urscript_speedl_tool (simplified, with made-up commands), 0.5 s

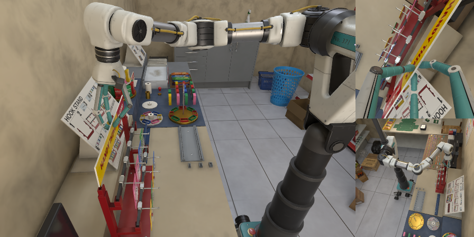R -203 367 526, -12 99 -1, -99 -12 -6, 11, tips 0 -6 198, 13 6 200, -14 6 200. Base. Camera 760, 0 55 83, 100 0 0

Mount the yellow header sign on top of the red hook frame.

speedl(in_tool([0.001, -0.003, 0.010, 0.00, 0.00, -0.01]), a=5)
rq_move(245)
set_thumb([0.000, 0.000, 0.000])
set_index([0.000, 0.000, 0.000])
set_middle([0.000, 0.000, 0.000])
set_base([0.000, 0.000, 0.000])
